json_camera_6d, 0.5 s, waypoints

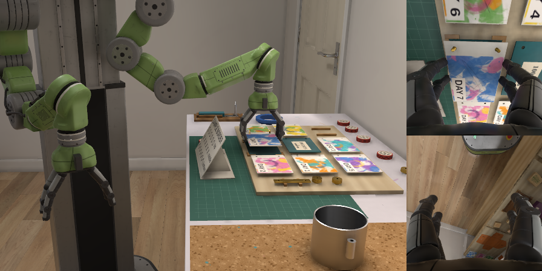R -286 158 1004, 0 95 31, 88 -14 45, 126, tips 18 -74 147, 18 74 147, -18 74 147, -18 -74 147. L 190 1 1431, 0 95 30, 100 -1 3, 96, tips 18 57 147, 18 -54 147, -18 -55 147, -18 57 146. Base. Camera 490, 0 -95 -31
{"right": {"position": [-0.286, 0.158, 1.004], "rotation": [-0.470, -0.273, 0.839, 0.882, -0.144, 0.448], "gripper": 0.126, "thumb": [0.018, -0.074, 0.147], "index": [0.018, 0.074, 0.147], "middle": [-0.018, 0.074, 0.147], "ring": [-0.018, -0.074, 0.147]}, "left": {"position": [0.190, 0.001, 1.431], "rotation": [-0.027, -0.304, 0.952, 1.000, -0.007, 0.026], "gripper": 0.096, "thumb": [0.018, 0.057, 0.147], "index": [0.018, -0.054, 0.147], "middle": [-0.018, -0.055, 0.147], "ring": [-0.018, 0.057, 0.146]}, "base": [0.000, 0.000, 0.000]}

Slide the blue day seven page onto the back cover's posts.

{"right": {"position": [-0.286, 0.158, 1.004], "rotation": [-0.471, -0.272, 0.839, 0.882, -0.144, 0.448], "gripper": 0.126, "thumb": [0.018, -0.074, 0.147], "index": [0.018, 0.074, 0.147], "middle": [-0.018, 0.074, 0.147], "ring": [-0.018, -0.074, 0.147]}, "left": {"position": [0.190, 0.003, 1.432], "rotation": [-0.032, -0.306, 0.952, 0.999, -0.012, 0.030], "gripper": 0.081, "thumb": [0.018, 0.051, 0.147], "index": [0.018, -0.042, 0.147], "middle": [-0.018, -0.042, 0.147], "ring": [-0.018, 0.043, 0.147]}, "base": [0.000, 0.000, 0.000]}
